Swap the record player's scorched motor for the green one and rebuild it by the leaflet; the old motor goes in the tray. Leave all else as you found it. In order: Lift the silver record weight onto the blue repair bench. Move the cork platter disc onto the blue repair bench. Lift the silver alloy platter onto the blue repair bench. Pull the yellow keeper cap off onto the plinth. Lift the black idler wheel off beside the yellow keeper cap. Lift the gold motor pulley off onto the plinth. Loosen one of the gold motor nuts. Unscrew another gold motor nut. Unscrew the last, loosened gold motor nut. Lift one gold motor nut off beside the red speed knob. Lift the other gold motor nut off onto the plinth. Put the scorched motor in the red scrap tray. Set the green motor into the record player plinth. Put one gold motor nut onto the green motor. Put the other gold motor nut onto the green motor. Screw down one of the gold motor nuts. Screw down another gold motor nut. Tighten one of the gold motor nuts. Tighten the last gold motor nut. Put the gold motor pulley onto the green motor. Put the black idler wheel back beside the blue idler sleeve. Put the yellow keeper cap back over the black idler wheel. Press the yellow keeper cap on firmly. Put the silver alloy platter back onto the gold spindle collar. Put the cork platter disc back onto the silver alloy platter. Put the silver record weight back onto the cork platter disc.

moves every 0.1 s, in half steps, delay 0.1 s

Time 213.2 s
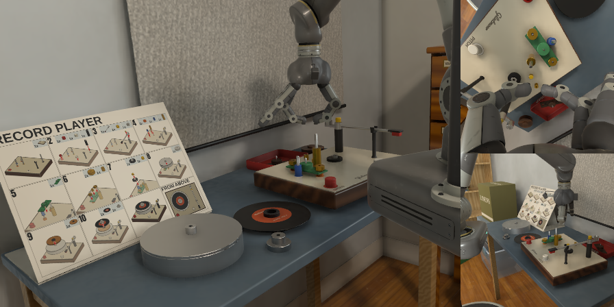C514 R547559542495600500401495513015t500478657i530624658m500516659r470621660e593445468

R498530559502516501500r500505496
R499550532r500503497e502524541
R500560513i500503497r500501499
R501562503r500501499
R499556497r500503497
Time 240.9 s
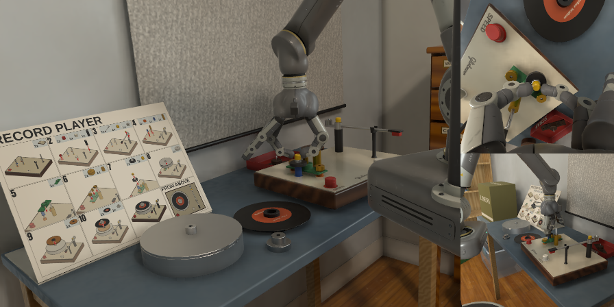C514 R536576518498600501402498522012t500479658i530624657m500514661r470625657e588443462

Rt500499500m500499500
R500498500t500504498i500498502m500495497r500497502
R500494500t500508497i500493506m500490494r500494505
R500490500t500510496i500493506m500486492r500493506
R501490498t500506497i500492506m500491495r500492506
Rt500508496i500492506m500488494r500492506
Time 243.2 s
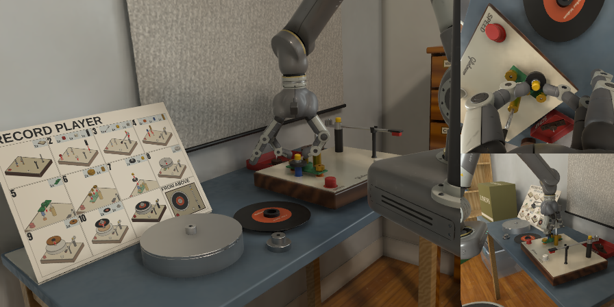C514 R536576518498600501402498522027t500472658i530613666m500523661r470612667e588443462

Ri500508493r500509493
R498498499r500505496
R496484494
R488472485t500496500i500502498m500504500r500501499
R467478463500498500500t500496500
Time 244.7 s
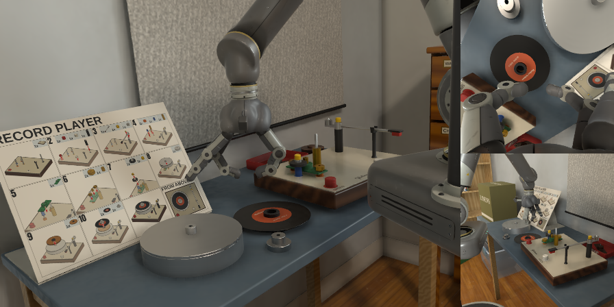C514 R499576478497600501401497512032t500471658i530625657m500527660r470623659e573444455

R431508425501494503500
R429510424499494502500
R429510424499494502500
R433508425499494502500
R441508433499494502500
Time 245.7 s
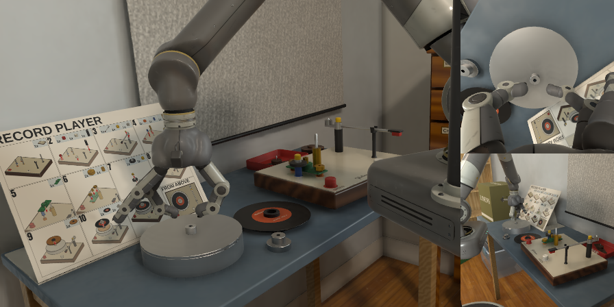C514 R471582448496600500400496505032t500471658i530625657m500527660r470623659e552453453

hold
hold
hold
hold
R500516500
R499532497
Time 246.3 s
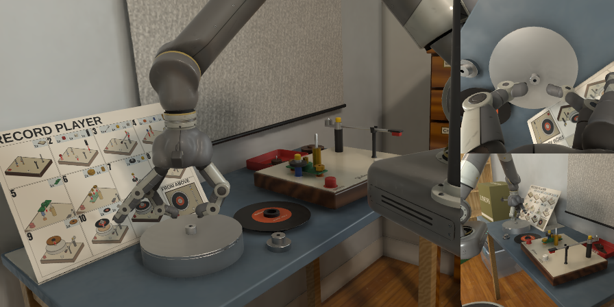C514 R471583448496600500400496505032t500471658i530625657m500527660r470623659e552453453

R499538497
R499534497t500505500m500496500r500502498
R501520498t500506500m500495500
R500508500m500495500
Rt500498501m500495500r500502498
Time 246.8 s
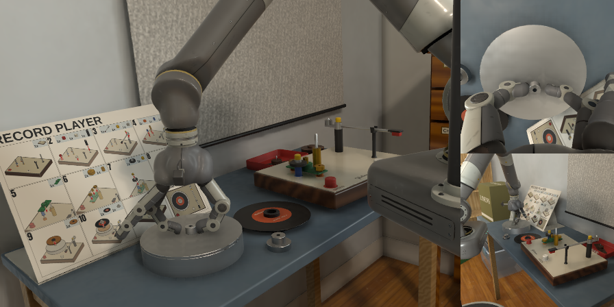C514 R471590447496600500400496505024t500475657i530625657m500522660r470622659e548456454

Rm500495500
Rm500495500
Rm500495500
Rt500499501m500495500
Rm500495500
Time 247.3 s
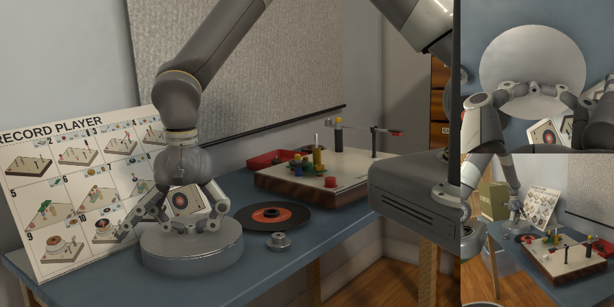C514 R471590447496600500400496505019t500473657i530625657m500515660r470622660e548456454

Rt500501501m500499500
Rt500509498i500497503m500488493r500501499
Rt500517493i500494505m500477484r500498502
Rt500522489i500493506m500469476r500494505
Ri500492506r500492506
Rt500522489i500492506m500468477r500491506
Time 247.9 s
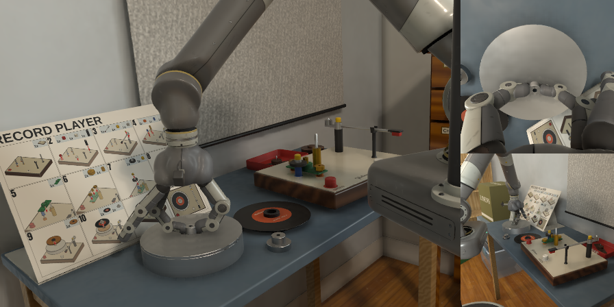C514 R471590447496600500400496505015t500476656i530617663m500514659r470616664e548456454

Ri500492506r500493505
Rt500521489i500492505r500492505
Ri500492505r500492505
Ri500492505
R498500499i500492505r500495503
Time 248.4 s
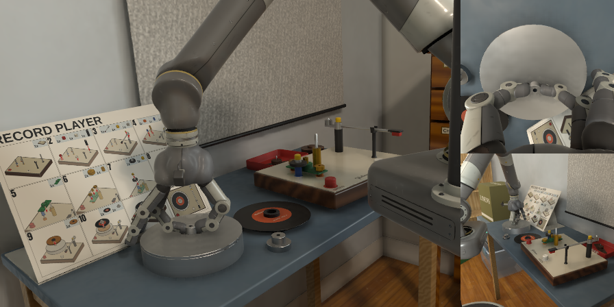C514 R471590447496600500400496505015t500476657i530605671m500514660r470604672e548456454

R498486499i500492504r500496502
R499470502
R511454512i500495502m500467475r500498501
R523442525i500495502r500498501
R540446542
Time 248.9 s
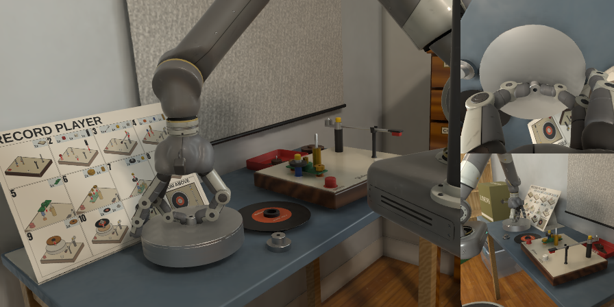C514 R473582450496600500400496505014t500476657i530598674m500514660r470600674e554452453

R555456555
R563460567
R566460570
R566460570
R566460570
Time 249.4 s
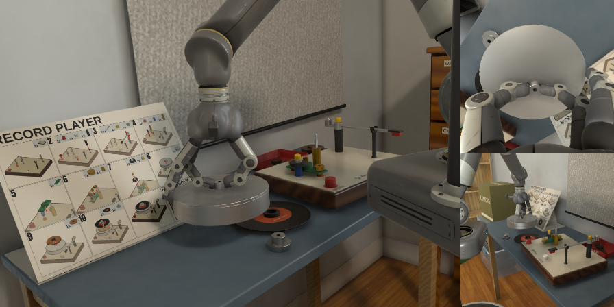C514 R490572467495600500400495505014t500476657i530598674m500514660r470599675e571444452

R566460570
R566460570
R566458570
R566458570
R566460570
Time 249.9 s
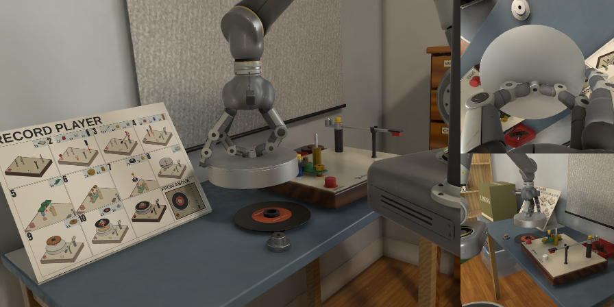C514 R509561487495600500400495505014t500476657i530598674m500514660r470599675e585439446

R565460569
R566460570
R566460570
R566460570
R565460569
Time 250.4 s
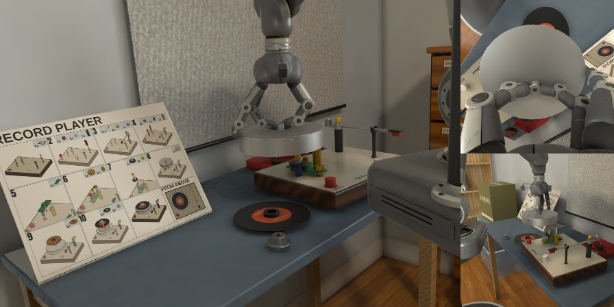C514 R527551506495600500400495505014t500476657i530598674m500514660r470599675e591437442

R567460568
R565460569
R563460567
R559466561
R547486548
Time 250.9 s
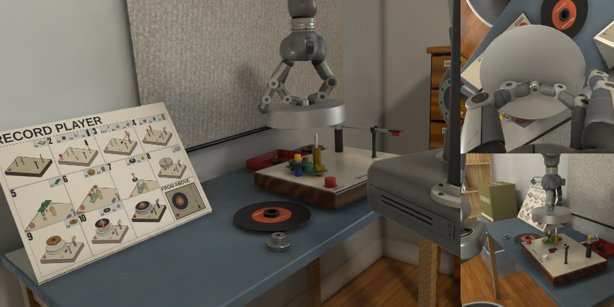C514 R545541524495600500400495505014t500476657i530598674m500514660r470599675e594437445

R532510535
R516532516
R505548504
R500554500
R499552497
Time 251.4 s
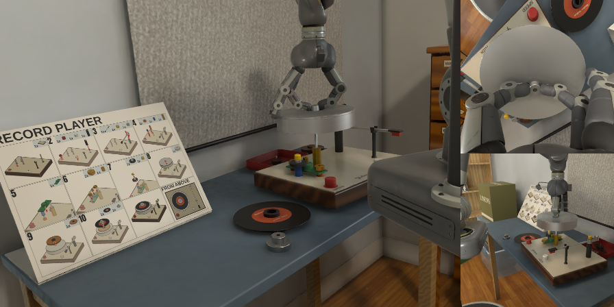C514 R549552529496600500400496505014t500476657i530598674m500514660r470599675e594439451

R499542497e503506520
R501530498
R502512501502500501500
hold
hold
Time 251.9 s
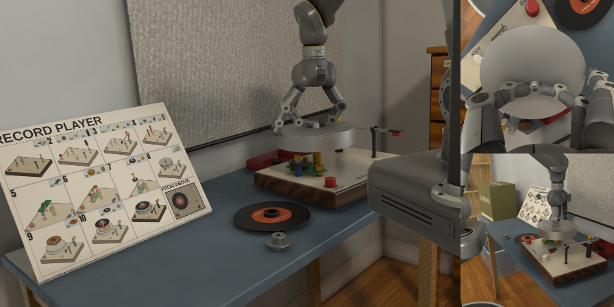C514 R549559529496600500400496505014t500476657i530598674m500514660r470599675e595440455

R500496500
hold
hold
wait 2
R503500499
R503506497
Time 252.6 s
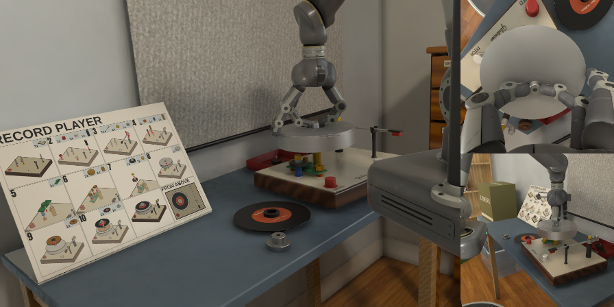C514 R549560529496600500400495505014t500476657i530598674m500514660r470599675e595440455

R501508498
R500508500
R500508500
R501506498
hold
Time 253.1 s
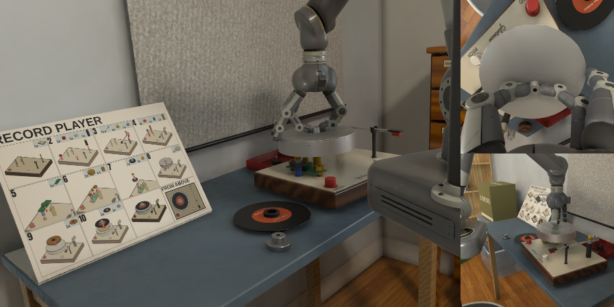C514 R549563529496600500400496505014t500476657i530598674m500514660r470599675e594441457

R500498500
hold
hold
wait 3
R502508501
R502520501
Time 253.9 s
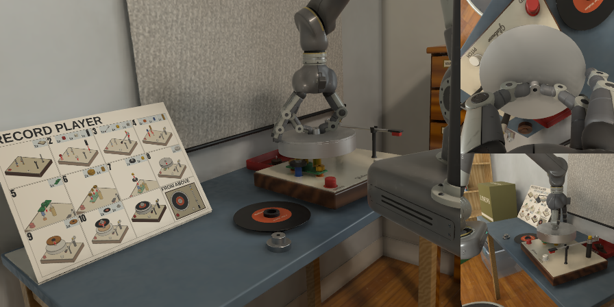C514 R549564529495600501400495505014t500476657i530598674m500514660r470599675e594441457

R500526500
R500526500
R500520500
R500518500t500516491i500497502m500474482
R500512500t500506497i500499501m500490495
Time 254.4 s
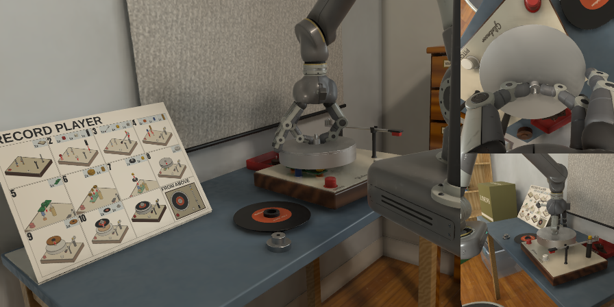C514 R549571529496600500400496505014t500476657i530598674m500514660r470599675e594443462

R500504500t500499500i500499500m500500501r500499500
Rt500498500i500499500m500501500r500499500
Rt500497500m500503500r500500501
Rt500496500m500504500r500500501
R501500498t500491502i500511494m500513499r500512493
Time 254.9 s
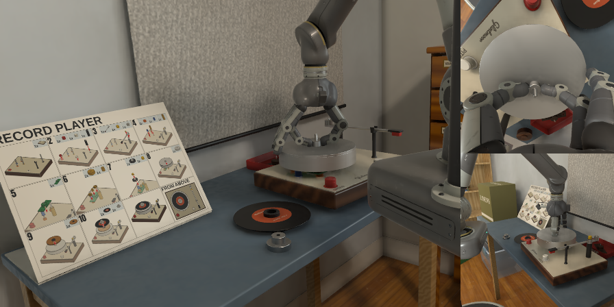C514 R549572529495600501400495505022t500472657i530600674m500518661r470601675e594443462

Rt500491502i500515491m500514499r500516489
R501498498t500492502i500521486m500509499
Ri500516489m500502500r500511492
Ri500509493m500498500r500510492
Rt500499500i500504497
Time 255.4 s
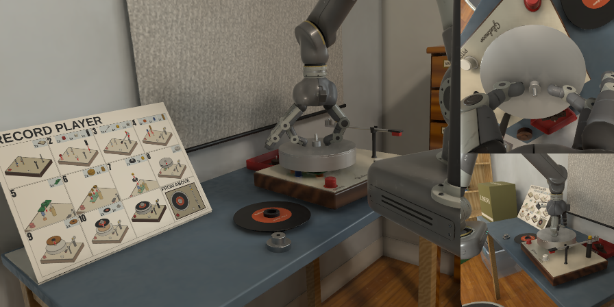C514 R549572529496600501400496505041t500464658i530622659m500528660r470620661e594443461

Ri500502498r500504496
Rt500501500r500503497
Rt500502500r500504497
Ri500503497r500505496
Rt500503500i500503497r500502498
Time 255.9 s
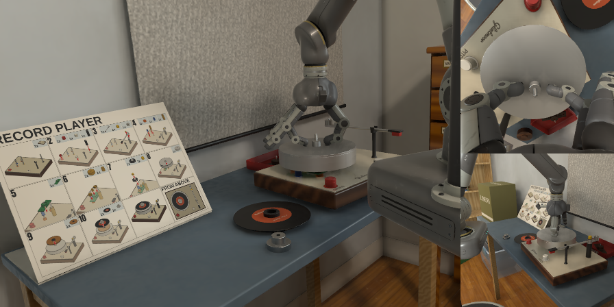C514 R549572529496600500400496505038t500465658i530621660m500527660r470624657e594443461

R500498500i500505496
R500482500i500503497r500501499
R498464499t500498500i500503497m500504500
R492448487t500499500
R480444472t500501500
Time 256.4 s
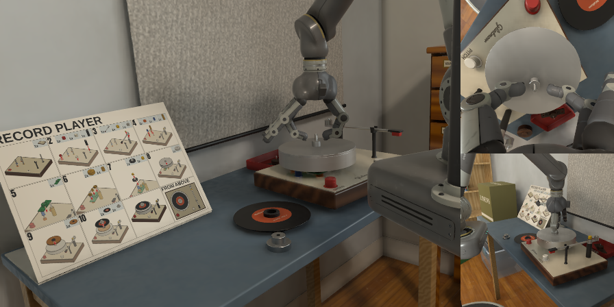C514 R549565528495600501400495505040t500466658i530624657m500529660r470624658e594441457

R463472449r500502498
R448508431t500501500
R441530420
R440534417499500497500
R440536417
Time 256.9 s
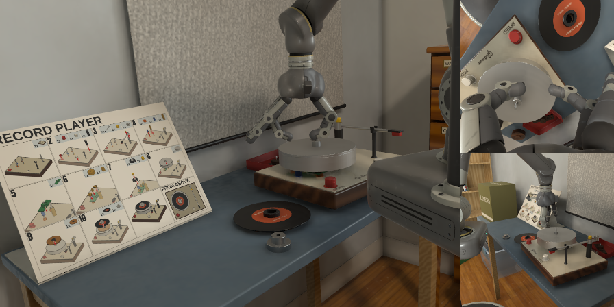C514 R535566509497600500400497505040t500467658i530624657m500531660r470623658e591439449

R441536420
R440536417
R442536418
R447536428500498500500
R456538440
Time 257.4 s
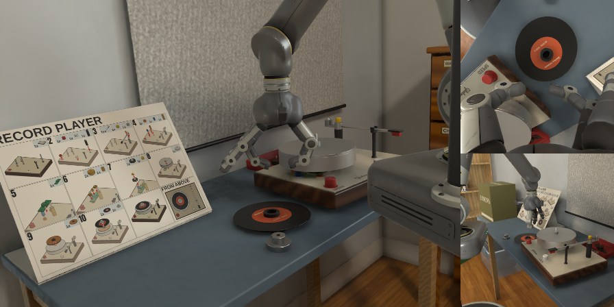C514 R519576487498600501400498504040t500467658i530624657m500531660r470623659e583440450

R469546457
R481554474
R493554489
R499544497
R500526500
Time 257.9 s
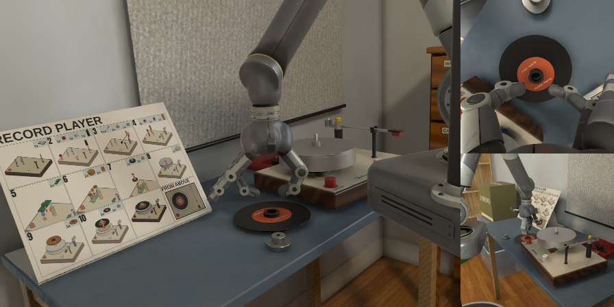C514 R514589481498600500400498504040t500467658i530624657m500531660r470623659e575445458

hold
hold
hold
hold
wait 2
R501510498
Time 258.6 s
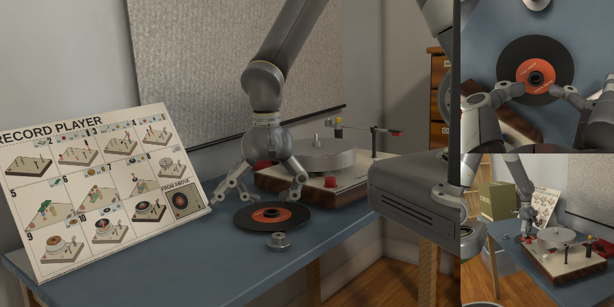C514 R514590481497600500400497504040t500467658i530624657m500531660r470623659e574445458

R501522498
R501526498
R499522497t500505500m500496500r500502498
R501514498t500506500m500495500
R500506500
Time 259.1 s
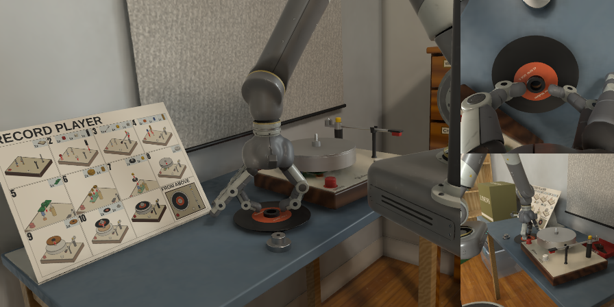C514 R514596480497600500400497504034t500470658i530624657m500528660r470623659e571447461

Rt500503500m500495500r500502498
Rt500497500m500495500
Rm500495500
Rt500500499m500499499
Rt500506498i500496504m500494497r500500499
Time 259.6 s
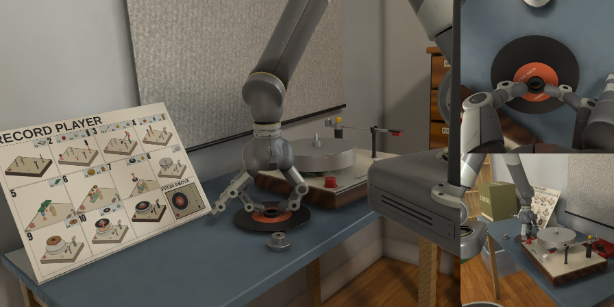C514 R514596480497600500400497504029t500470658i530624657m500522660r470622660e571447461

Rt500510497i500493506m500489495r500496503
Rt500510496i500493506m500487494r500493505
Rt500510496i500492506m500486494r500494505
Ri500492506r500496503
Ri500492506
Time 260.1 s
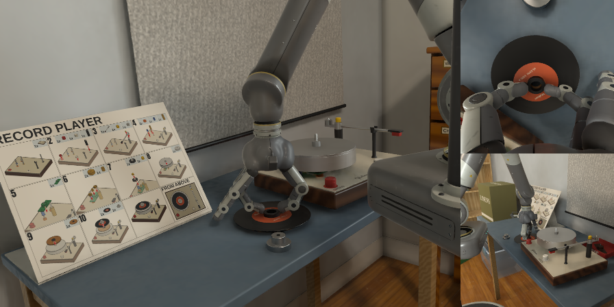C514 R514596480497600500400497504028t500471658i530614665m500523660r470610669e571447461

Ri500492505r500498501
Ri500492505
Ri500493504r500498501
Ri500493504r500496502
R500498500r500495503
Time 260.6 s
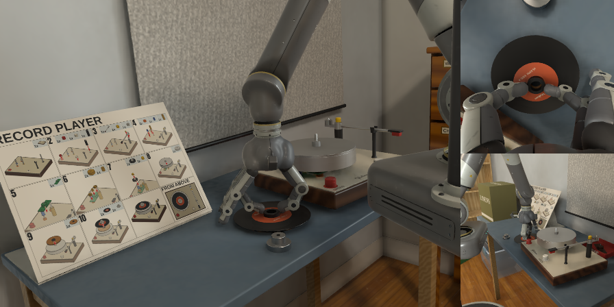C514 R514596480497600500400497504028t500471658i530603673m500522660r470607671e571447461

R500488500i500495502r500495503
R500472500r500495502
R500454500i500497501
R502442501i500496501r500497501
R500436500r500495502
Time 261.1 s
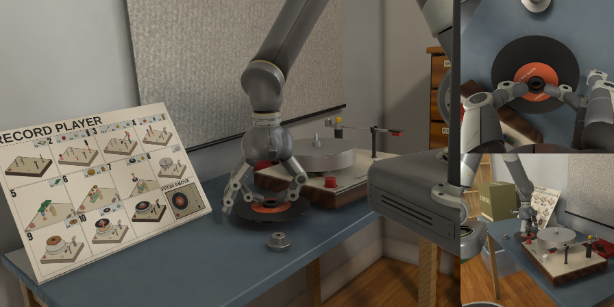C514 R514585480497600501400497504028t500472659i530595676m500523660r470599674e577443456

R499436502
R500436500
R500436500
R501436503
R506440508
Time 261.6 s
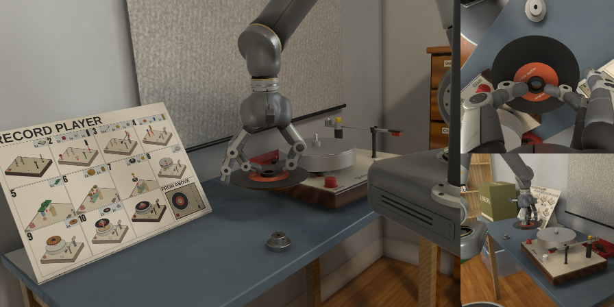C514 R514569481497600501400497504028t500472659i530594676m500523660r470595676e585438444

R517448523
R530458542
R543472560
R551482571
R556486577
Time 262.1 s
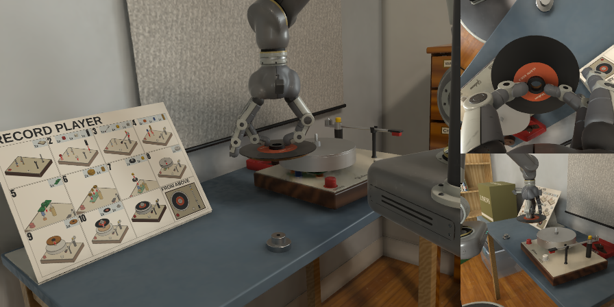C514 R523559493497600500400497504028t500472659i530594676m500523660r470595676e590437440

R557486579
R557488579
R555488579
R556488577
R556486577
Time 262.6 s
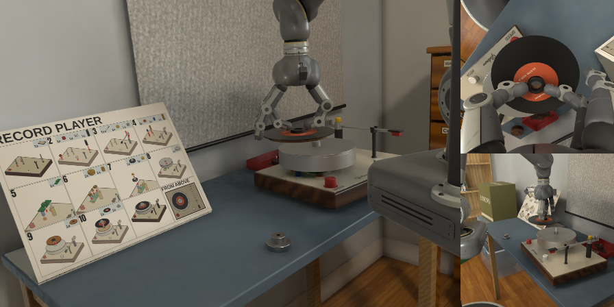C514 R539555515497600500400497504028t500472659i530594676m500523660r470595676e592438445

R550490569
R541500559
R530518540
R520534526
R511536512
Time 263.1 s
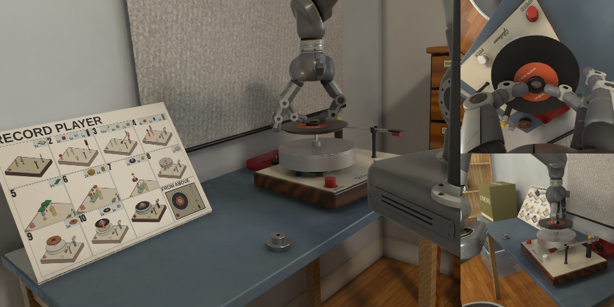C514 R549558529497600500400497504028t500472659i530594676m500523660r470595676e593440454

R502530505
R500516500
hold
R500498500
hold
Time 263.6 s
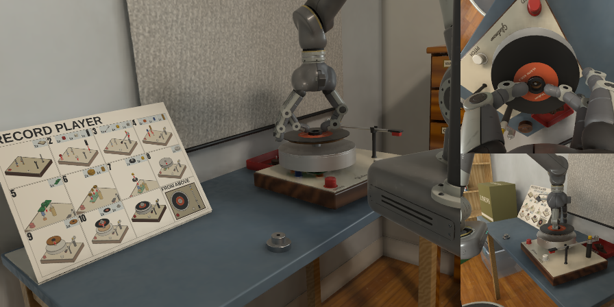C514 R550562529497600500400497504028t500472659i530594676m500523660r470595676e593441456

R500500500
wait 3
R501504498
R503508497
R503508497
hold
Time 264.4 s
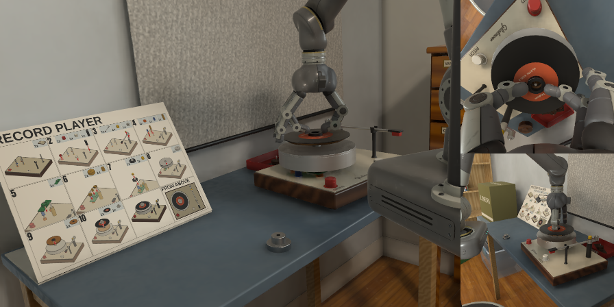C514 R550564529497600500400497504028t500472659i530594676m500523660r470595676e593441456

hold
R500498500499500497500
hold
R500500500500500500500
hold
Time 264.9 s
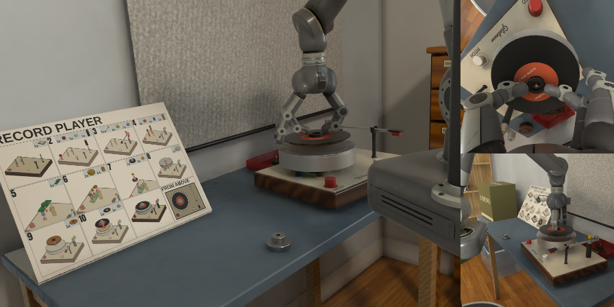C514 R550564529498600500400498504028t500472659i530594676m500523660r470595676e593441457

hold
hold
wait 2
R500502500
R500506500
R500508500
